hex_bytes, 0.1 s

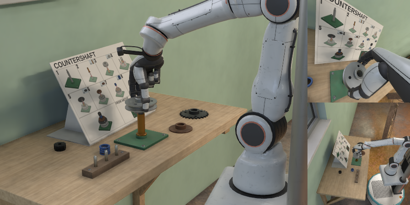R -53 507 1644, 0 100 0, -27 0 96, 99, tips 21 6 177, 34 126 178, 9 127 178, -15 61 79, -31 60 72. Base. Camera 652, -1 30 95, 100 2 0

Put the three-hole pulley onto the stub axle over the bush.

807805866800800800611800800800800800800800800800800800800800800800800800800
